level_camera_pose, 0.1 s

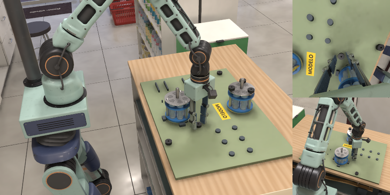R 142 793 990, 0 100 0, -78 0 -62, 40. Base. Camera 832, -4 56 83, 100 7 0
R535698497500600500422500438040 B500500500

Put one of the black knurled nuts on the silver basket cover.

R535698497500600500422500438017
